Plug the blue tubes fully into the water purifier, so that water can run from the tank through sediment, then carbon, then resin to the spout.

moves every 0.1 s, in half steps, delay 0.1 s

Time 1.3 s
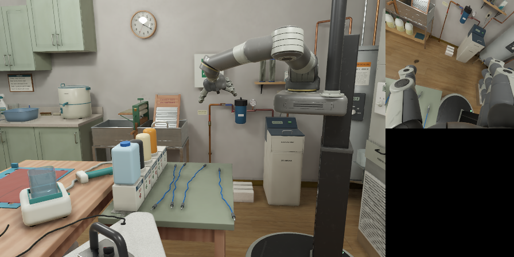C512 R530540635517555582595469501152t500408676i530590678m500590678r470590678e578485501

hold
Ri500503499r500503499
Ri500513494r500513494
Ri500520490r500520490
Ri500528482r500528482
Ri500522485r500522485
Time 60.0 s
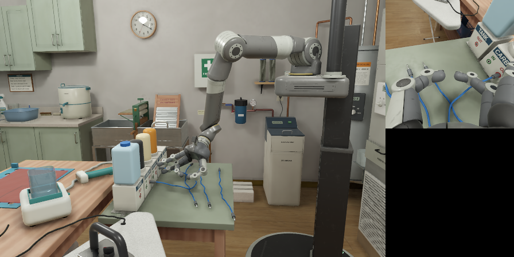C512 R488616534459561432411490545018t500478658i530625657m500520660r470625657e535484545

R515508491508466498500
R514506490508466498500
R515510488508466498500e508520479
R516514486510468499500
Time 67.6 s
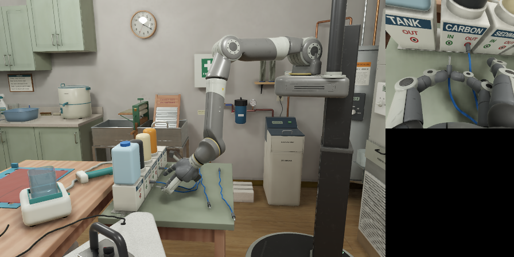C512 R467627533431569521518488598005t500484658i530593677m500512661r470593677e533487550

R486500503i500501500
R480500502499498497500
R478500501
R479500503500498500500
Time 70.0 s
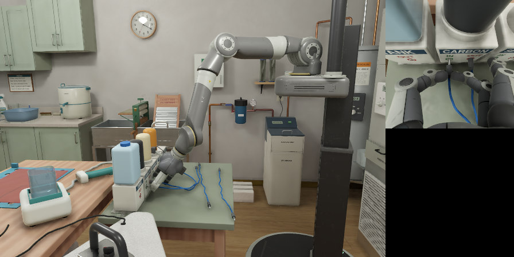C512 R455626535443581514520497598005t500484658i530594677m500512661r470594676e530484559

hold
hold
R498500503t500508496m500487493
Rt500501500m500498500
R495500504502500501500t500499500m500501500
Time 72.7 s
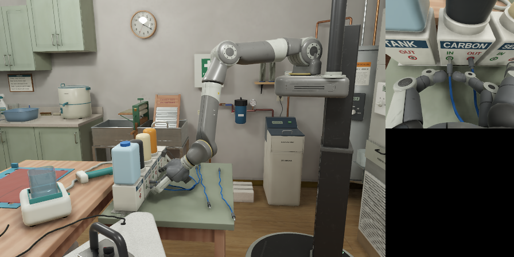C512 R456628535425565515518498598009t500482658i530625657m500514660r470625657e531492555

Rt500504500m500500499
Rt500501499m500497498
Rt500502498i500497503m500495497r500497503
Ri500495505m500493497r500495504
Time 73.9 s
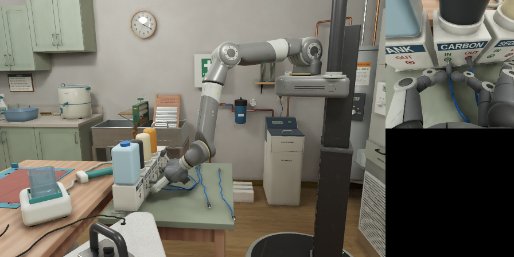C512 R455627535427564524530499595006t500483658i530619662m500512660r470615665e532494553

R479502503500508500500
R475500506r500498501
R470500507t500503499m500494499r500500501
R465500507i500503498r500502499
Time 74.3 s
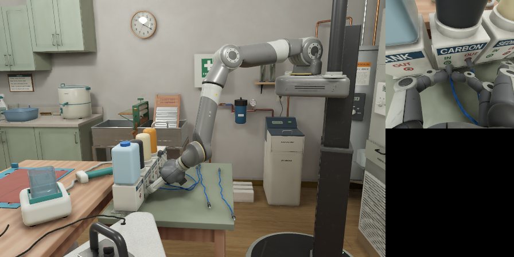C512 R453627535429565528536498593008t500483658i530616665m500514658r470611667e533496551

R464498508
Ri500503497r500505496
hold
Ri500500499r500509493
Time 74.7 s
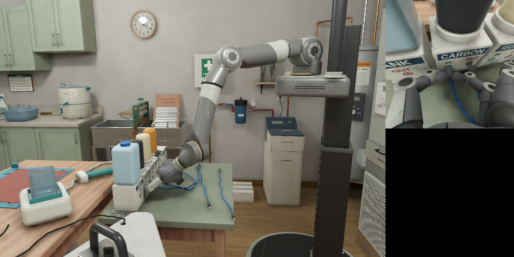C512 R450627535429564529536498593009t500483658i530618663m500514657r470611668e533497552

Ri500498502
hold
hold
R498500503t500502499i500499500m500496500r500501499
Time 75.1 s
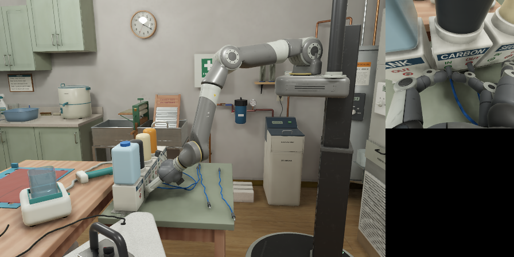C512 R450627536429564529536499593009t500482658i530618663m500514657r470617664e533497552

R513500501t500501500i500502498m500499500r500500501
R517496499t500499499i500502498m500502499r500500501
R522488499502498501500t500497499m500504499
R529472499505492503500m500503500
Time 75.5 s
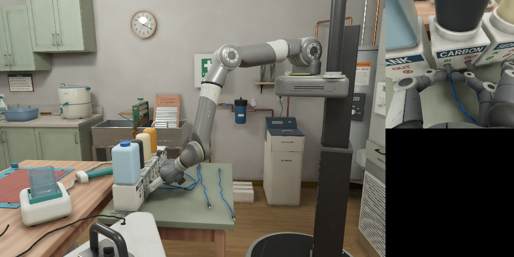C512 R452627535429564529536498593008t500482658i530618663m500513657r470613667e533495551

R541462495507484507500t500497500i500503498m500502501r500505496
R548462495507476507500i500504496m500502502r500506495
R548470495506470506500i500505496m500503502r500507494
R543480496504466505500
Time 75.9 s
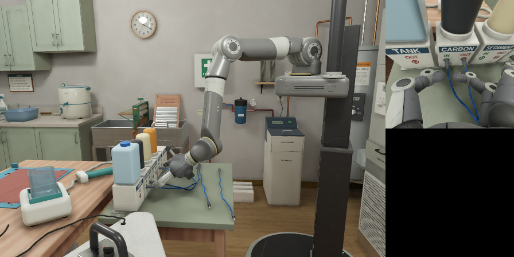C512 R461619534423560522525495597014t500479658i530621660m500517658r470619662e533486550

R540488497502464504500i500505496m500502501r500504497
R535490496501464506500i500503497m500501501
R535494496500466504500r500501499
R533496497501466503500i500502498r500501499
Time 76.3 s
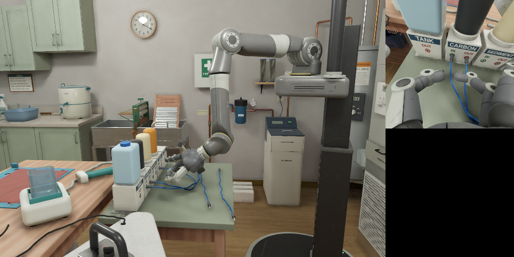C512 R470615533418556502498493600017t500479658i530623658m500519659r470624658e533480552

R530496497501464503500i500504496
R530498497500464500500i500504496
R532500498500464500500
R530500497500464500500i500504496
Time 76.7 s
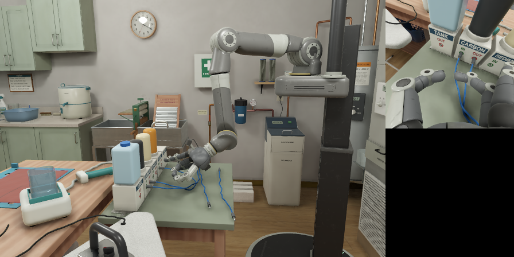C512 R478614531420555477468492594018t500478658i530622659m500519660r470623659e531478560

R530500497502464501500
R530500497503464499500e497496517
R528500496501464498500e498494511
R528502496502466497500e499494509
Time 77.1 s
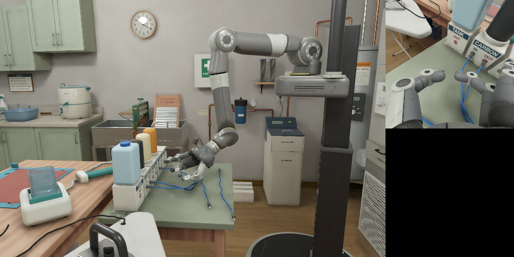C512 R484615530428556459446491584018t500478658i530622660m500519660r470623659e530477563

R528502496502466497500e500494504
R528502496504464498500
R529504495504464498500
R529506495505464496500
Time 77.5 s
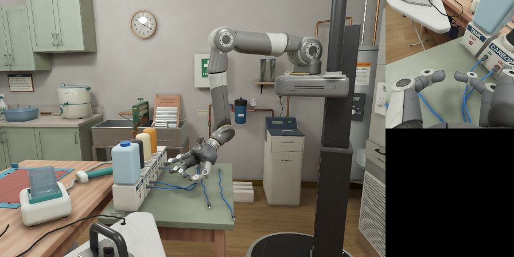C512 R491615528442558443426491566018t500478658i530622660m500519660r470623659e530476564

R528506496508466495500
R528506494508466498500e505496480
R528506494508466498500e507500474
R529508492509466496500e507500474
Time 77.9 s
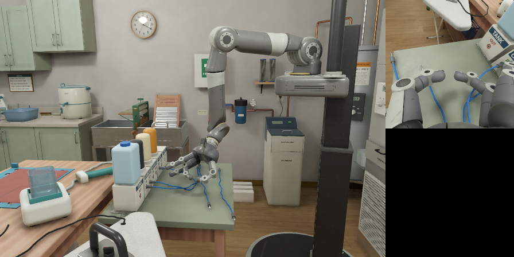C512 R499617527463563432409489540018t500478658i530622660m500519660r470623659e531475560

R529512492509466496500e507502474
R530516490511466497500e510506466
R526520488513466499500e512512458
R523528482515468498500
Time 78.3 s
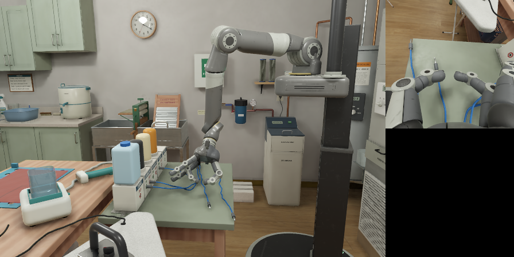C512 R505619525480568430402489517018t500478658i530622660m500519660r470623659e532476555

R521536478515472498500
R515540476515482498500
R508538479514490500500
R503522488509496501500
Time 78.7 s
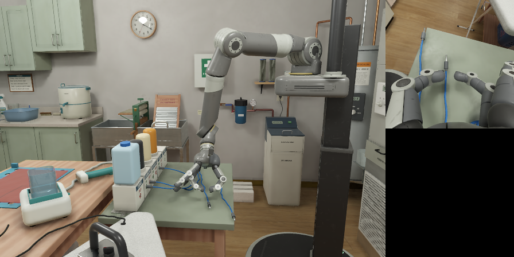C512 R510627521495576435401490496018t500478658i530622660m500519660r470623659e535481545

hold
hold
hold
R502508489503502499500
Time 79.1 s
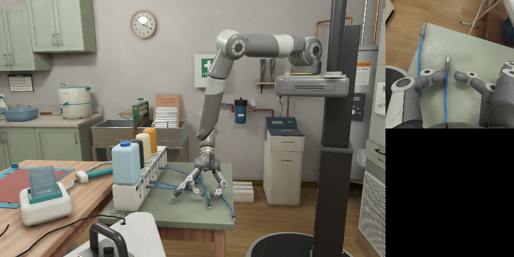C512 R510630519496578438401490494018t500478658i530622660m500519660r470623659e536482542

R505516480506502499500
R507524481504502500500
R505526489503502502500e508520484
R502522497e503518488
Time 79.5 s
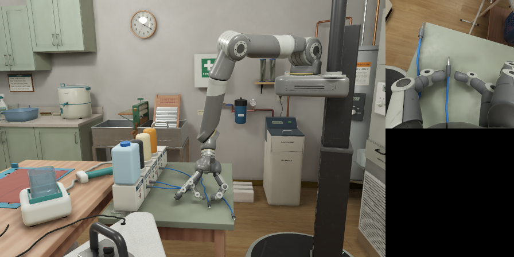C512 R511634516496580440401491495018t500478658i530622660m500519660r470623659e538484539

R500512500e501510498
R500506500e500506500
hold
Rr500502498
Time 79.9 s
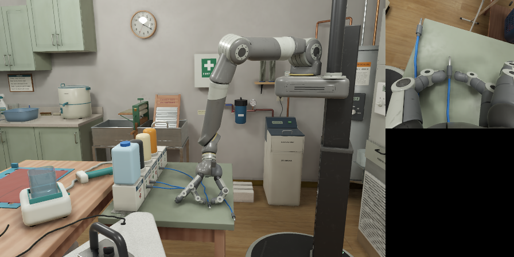C512 R511636515495581441401490495017t500479657i530622660m500519660r470623658e538487538

hold
Rt500503501i500503497m500496500
Rt500504501m500495500
Rr500501499
Rt500504501m500495500
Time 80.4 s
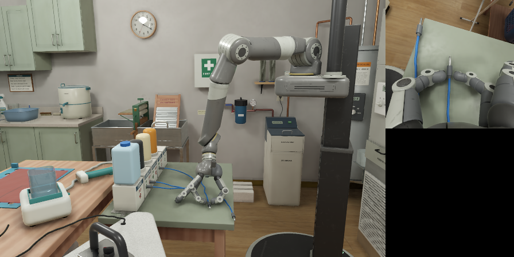C512 R511637515495581441401490495011t500481657i530621660m500516660r470624658e538487538

Rm500495500
Rt500503500m500495500
Rt500500499i500503497m500497498
Rt500501499i500502498m500496497r500499501
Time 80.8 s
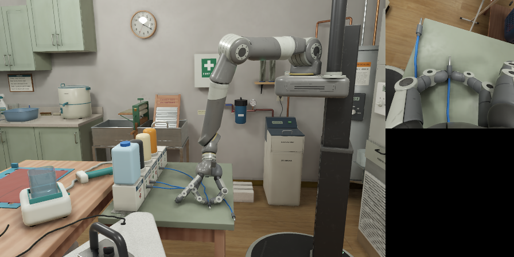C512 R511636515495581441401490495006t500483658i530621660m500513661r470623658e538487538

Rt500503499i500501499m500494497r500498501
Ri500501499m500495498r500498502
Ri500501499r500497502
Rt500504498i500501499m500494497r500494505
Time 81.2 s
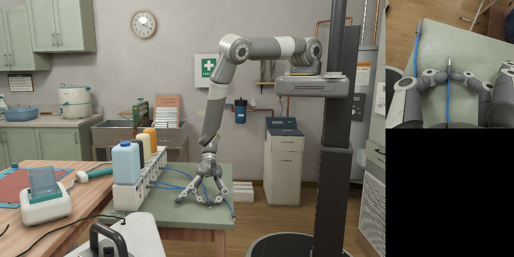C512 R511637515495581441401490495006t500483657i530619662m500512660r470623658e538487538

Ri500501499m500493496r500496504
Rt500505498i500501499m500492496r500497503
R503500499i500501499m500491496
R503490499
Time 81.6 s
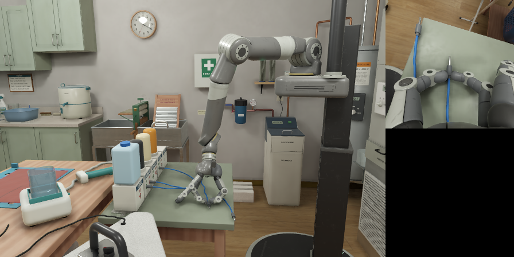C512 R511637515494581441401489495006t500483657i530616664m500512660r470621660e538487538

R505476496495500497500t500506497i500501499m500490495r500496504
R508454486489504498500t500507496m500489493
R512442472484508499500t500508496i500501499m500488493r500498502e498456511
R515450453480514502500i500500499m500487493r500495504e497468512
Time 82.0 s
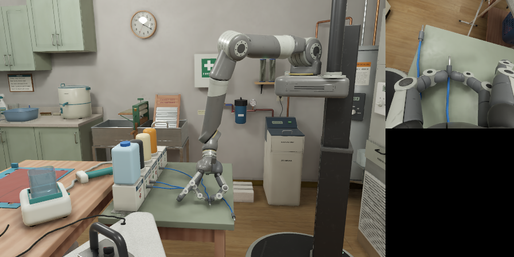C512 R512631514494578438401490497005t500483658i530613667m500512660r470616664e538482540

R518464441477522502500t500509495i500499500m500486492r500492505e494490513
R516478451477526502500r500495504
R510486469483530504500t500510495m500485491
R506490483488532504500t500510494m500484490r500497501
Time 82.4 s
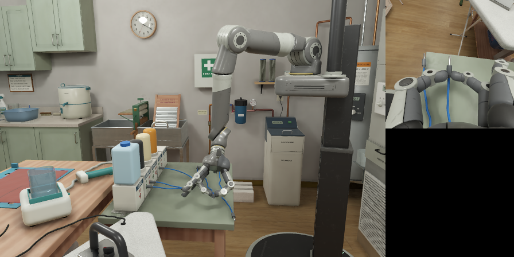C512 R515622503482568429402489514005t500484658i530607671m500512661r470610669e537477542

R504490490488532504500i500505497r500499500
R504492498491534504500t500511493i500504497m500482489e495508508
R502494501493534503500r500504497
R501494503496534502500i500502499r500504497
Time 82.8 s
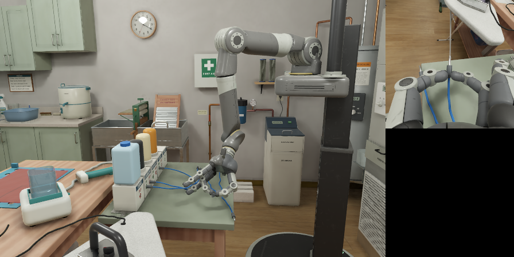C512 R515620500462561431409488539005t500484658i530607671m500512661r470604672e536479545

R497494508496534502500t500510494i500502498m500483490
R496494510496534502500t500509495i500502498m500485491r500504498
R495496508498534503500t500510494m500484490e499518502
R490498508500536504500t500512493i500495503m500482488e500514496
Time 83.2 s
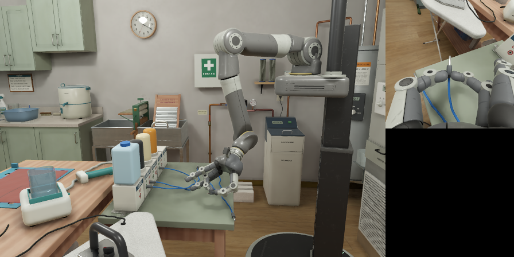C512 R514618502442558443425488565005t500484658i530607671m500512661r470605673e534482547

R489498507501536503500t500510494i500493504m500484490e501512494
R483498508502534504500t500512493i500493504m500482488e503512492
R479498508502534504500t500510494m500483490r500499501e505514489
R472498506505534503500t500509495i500497501m500485491
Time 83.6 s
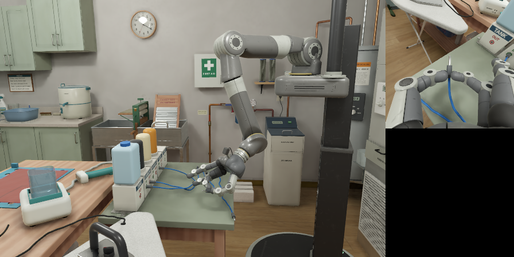C512 R511618504429557459442486580005t500484658i530601674m500512661r470608671e535484546

R468500506506534501500t500508496i500497501m500487493
R465502507508534503500t500509495i500497501m500486492r500500499
R459502505509534501500t500510494i500497501m500484490
R453504504510534499500t500511493i500497501m500481488
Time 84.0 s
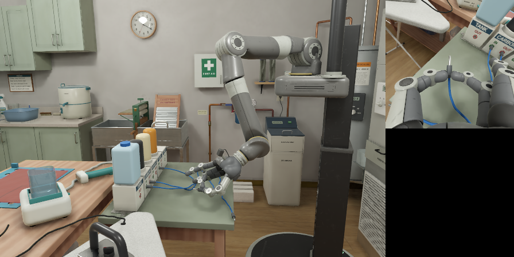C512 R504618506420557481465481592005t500484658i530597675m500512661r470605672e536485543

R447504505513534499500t500513492m500479487
R443506505514532497500t500514491m500478485
R439508504512532496500
R433510505511532493500
